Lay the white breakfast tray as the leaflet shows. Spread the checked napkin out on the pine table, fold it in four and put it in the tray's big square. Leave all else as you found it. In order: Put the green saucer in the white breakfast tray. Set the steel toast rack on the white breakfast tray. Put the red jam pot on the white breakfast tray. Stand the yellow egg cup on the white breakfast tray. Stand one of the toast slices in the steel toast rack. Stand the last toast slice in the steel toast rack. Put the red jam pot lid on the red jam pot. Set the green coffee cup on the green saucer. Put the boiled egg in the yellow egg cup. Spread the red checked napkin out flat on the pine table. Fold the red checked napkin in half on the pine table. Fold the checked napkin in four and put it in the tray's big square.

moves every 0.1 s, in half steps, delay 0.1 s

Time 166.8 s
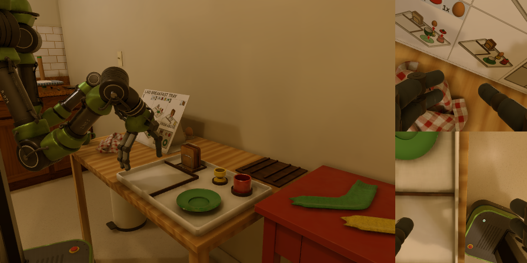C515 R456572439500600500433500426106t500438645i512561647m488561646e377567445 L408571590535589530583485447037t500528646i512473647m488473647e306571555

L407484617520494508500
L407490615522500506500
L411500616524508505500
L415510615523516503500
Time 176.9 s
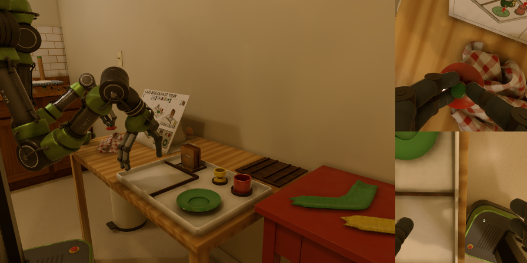C515 R456572439500600500433500426106t500438645i512561647m488561646e378567445 L383581593513595527583505444008t500513646i512489647m488487647e299570548

L558484372498514498500t500492497
L567476376498518498500i500505498
L574472381498520498500
L584470389498524500500
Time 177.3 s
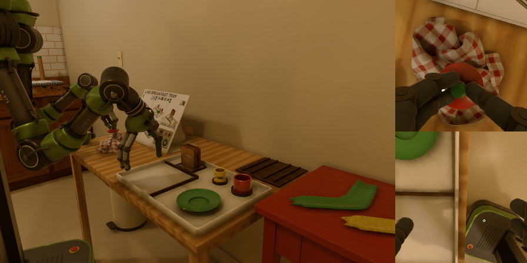C515 R456572439500600500433500426106t500438645i512561647m488561646e378567445 L391579575515595526579505439007t500513646i512489647m488487647e298570553

L591470398498528500500
L601472406500532500500
L609476413500534498500
L614482420498538498500
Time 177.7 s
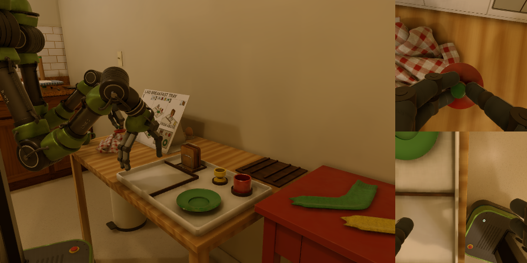C515 R456572439500600500433500426106t500438645i512561647m488561646e378567445 L408574556518595524568505427007t500513646i512490647m488487647e313571557

L617488425498540498500
L620494429498542498500
L621500432500542498500
L612502438500540498500
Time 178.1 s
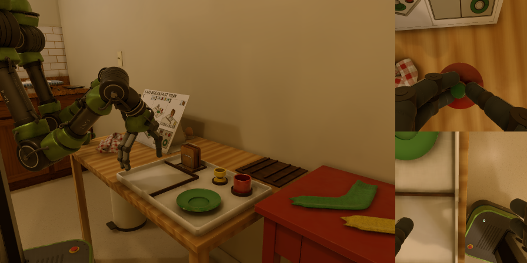C515 R456572439500600500433500426106t500438645i512561647m488561646e377567445 L427573544523596519550505414007t500513646i512490647m488487647e332569555

L599504447500536500500
L575502458498528498500
L553502471498520498500
L529500484498512498500
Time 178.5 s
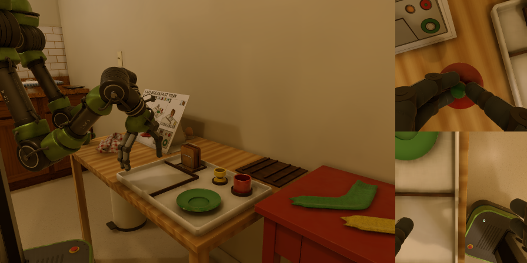C515 R456572439499600500433500426106t500438645i512561647m488561646e377567445 L442574535526596514533505406007t500513646i512490647m488487647e347564553

Lt500495498i500503499m500507497
hold
hold
hold
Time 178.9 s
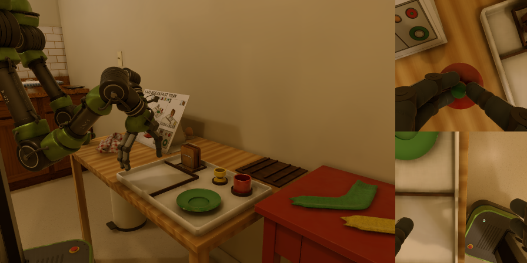C515 R456572439500600500433500426106t500438645i512561647m488561646e377567445 L445574533527596512530504405008t500513646i512490647m488487647e350563552

hold
hold
L497500505
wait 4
B500498500
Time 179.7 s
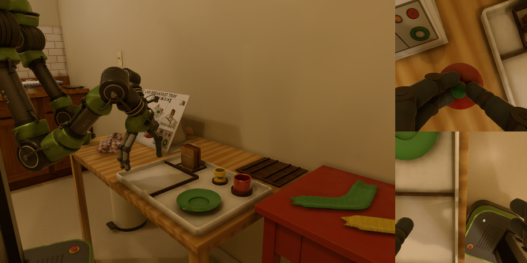C515 R456572439500600500433500426106t500438645i512561647m488561646e377567445 L445574534527596512530504405008t500513646i512490647m488487647e350563552

B499494503
B498487506
B497480509
L499498496 B497473512
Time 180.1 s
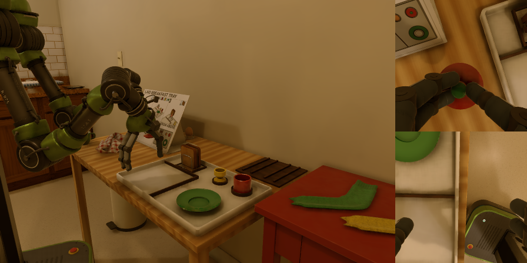C515 R457572438500600500433499425106t500438645i512561647m488561646e378567443 L445574532527596512531504405008t500513646i512490647m488487647e350563550

B496466515
B496460518
B495455521
B495450523
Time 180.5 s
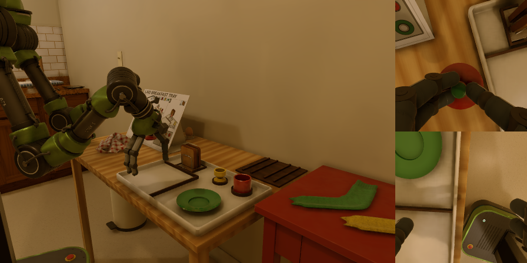C515 R464572430500600500437500422106t500438645i512561647m488561646e384567433 L447574524526596514535504406008t500513646i512490647m488487647e351563539

B494445525
B493440527
B493437529
B493434530
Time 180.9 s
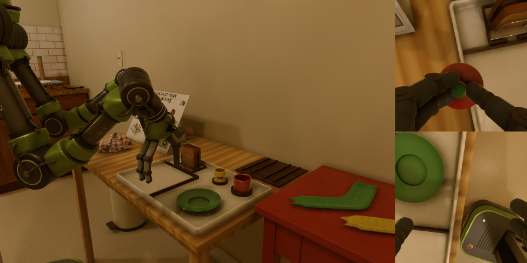C515 R474572418500600500443499418106t500438645i512561647m488561646e394567416 L451574511525596516542504409008t500513646i512490647m488487647e354563520

B493432531
B493430532
B493429533
B493429532
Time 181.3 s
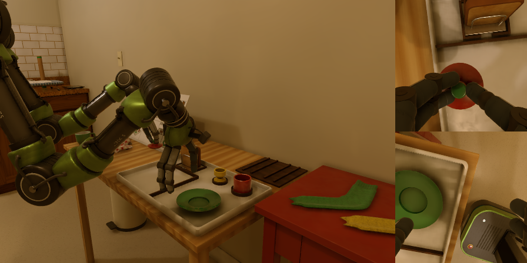C515 R489572406500600500451500413106t500438645i512561647m488561646e408567397 L457574495523596518550504414008t500513646i512490647m488487647e359563496

B493430532
B493432531
B493433531
B493436529
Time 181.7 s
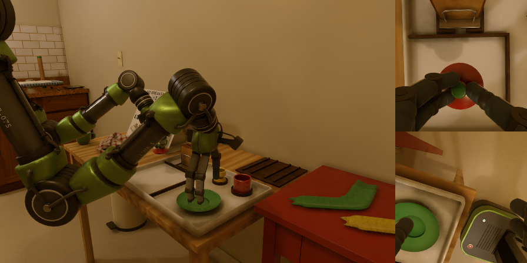C515 R504572394500600500459500409106t500438645i512561647m488561646e425567378 L464574480522596520558504419008t500513646i512490647m488487647e367563472

B494439528
B494444526
B494448524
B494453521
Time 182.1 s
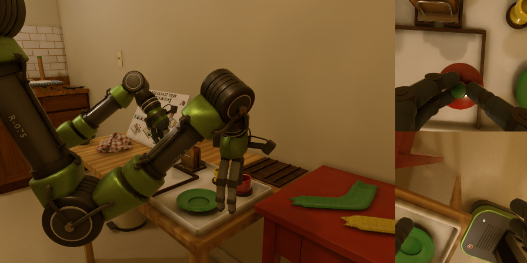C515 R519572385499600500466500406106t500438645i512561647m488561646e442567362 L472574468520596522564504424008t500513646i512490647m488487647e376563451

B495459518
B496465516
B497471513
B497478510
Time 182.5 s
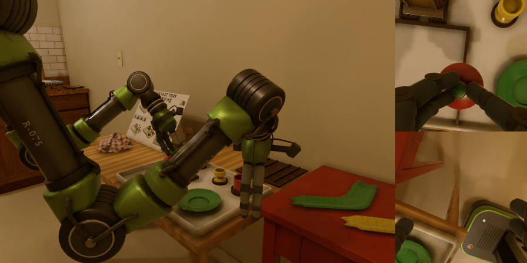C515 R527572380500600500471500404106t500438645i512561647m488561646e453567352 L477574461519596523568504427008t500513646i512490647m488487647e383563438

B498485507
B499492504
hold
hold
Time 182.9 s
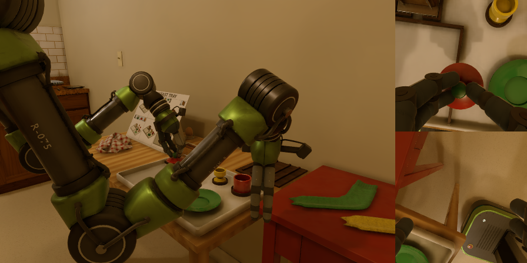C515 R531572379500600500473500404106t500438645i512561647m488561646e458567349 L479574458518596523570504428008t500513646i512490647m488487647e386563432

hold
hold
hold
L510498498
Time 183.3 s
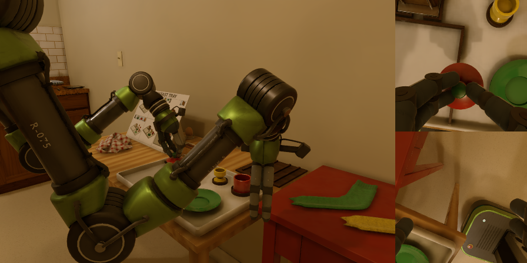C515 R531572379500600500473500404106t500438645i512561647m488561646e458567349 L479574458518596523570504428008t500513646i512490647m488487647e386563432

L524500497
L550502496
L574504493
L600506490
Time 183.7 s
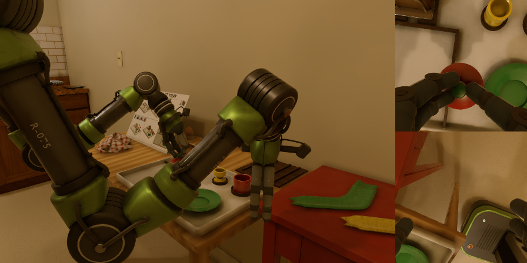C515 R531572379500600500473500404106t500438645i512561647m488561646e458567349 L484575458518596523570504428008t500513646i512490647m488487647e388562433

L618506488
L628506486t500493498i500504499
L632506487t500493497i500505498m500508497
L634506487t500492497
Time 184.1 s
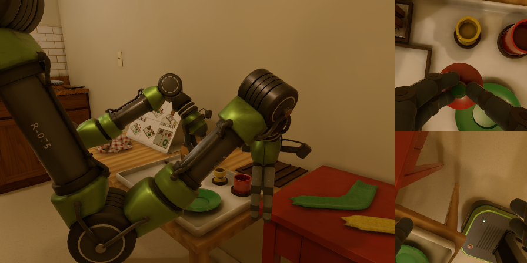C515 R531572379500600500473500404106t500438645i512561647m488561646e458567349 L503576456518596523570504428008t500513646i512490647m488487647e401554434

L632506487
L622510487502500498500
L604516489
L578522490
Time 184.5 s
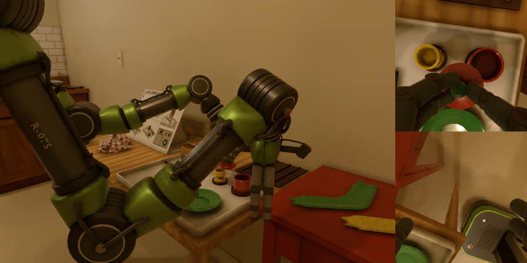C515 R531572379500600500473500404106t500438645i512561647m488561646e458567349 L524578453517596523570505428007t500513646i512490647m488487647e416541434

L552526494
L528524498
L512520500
L502512500t500494498i500504499
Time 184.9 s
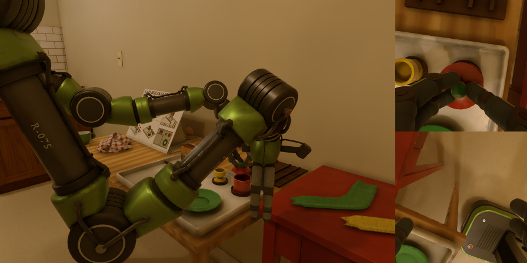C515 R531572379500600500473500404106t500438645i512561647m488561646e458567349 L532582452518596524570505428007t500513646i512490647m488487647e425531434

Lt500495498i500503499m500507498
hold
hold
hold
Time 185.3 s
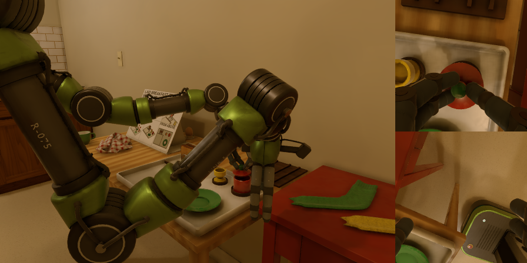C515 R531572379500600500473500404106t500438645i512561647m488561646e458567349 L533583452518595524570504428008t500513646i512490647m488487647e425530434

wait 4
L498498498
L499500496498500500500
L499504496
L499506496
L498510498
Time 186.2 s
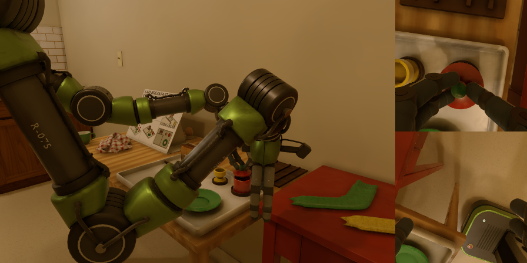C515 R531572379500600500473500404106t500438645i512561647m488561646e458567349 L533584452518596523570504428008t500513646i512490647m488487647e426530434

L496512499
L496512499
L496510499
L496510501
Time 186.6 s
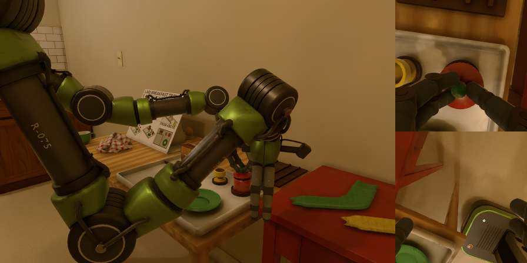C515 R531572379500600500473500404106t500438645i512561647m488561646e458567349 L533586452518596523570504428008t500513646i512490647m488487647e426530434

L496510501
L496508501
hold
hold
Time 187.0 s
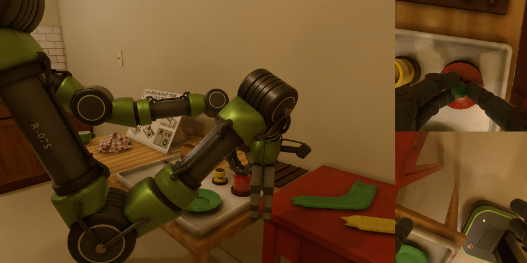C515 R531572379500600500473500404106t500438645i512561647m488561646e458567349 L533588452518596523570504428008t500513646i512490647m488487647e426530434

hold
Lt500497499i500502499m500503499
Lt500499500i500500501m500500501
Lt500501500i500498500m500498500
Lt500503500i500497500m500497500
Lt500504499i500496499m500496499
Lt500508500i500490500m500492500
L498498498t500515500i500483500m500483499
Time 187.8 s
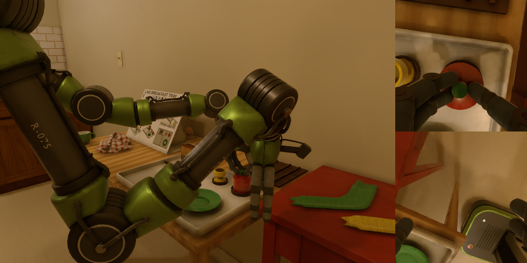C515 R531572379500600500473500404106t500438645i512561647m488561646e458567349 L533588452518596523570504428013t500517646i512487647m488485647e426530434

Lt500521500i500478500m500479499
Lt500524500i500475500m500476500
Lt500526500i500473500m500475500
Lt500523500i500476500m500477500
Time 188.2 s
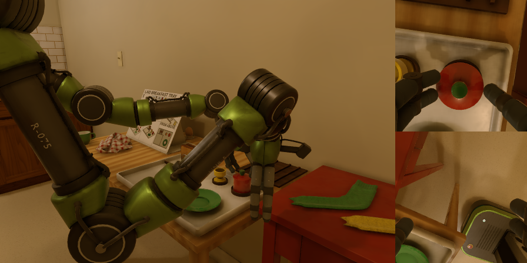C515 R531572379500600500473500404106t500438645i512561647m488561646e458567349 L533588452518596523570504428056t500538646i512465647m488464647e426530434

Lt500515499i500484499
Lt500507499
hold
hold
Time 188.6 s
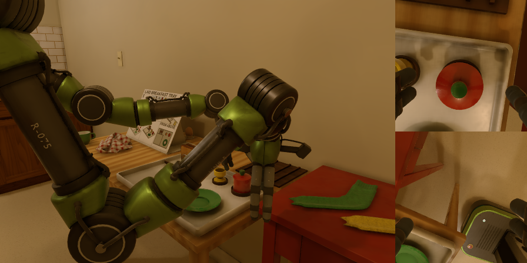C515 R531572379500600500473500404106t500438645i512561647m488561646e458567349 L533588452518596523570504428100t500560646i512442647m488442647e426530434

hold
L496496501
L496494501
L496486501
L496474501
L487462507500498500500
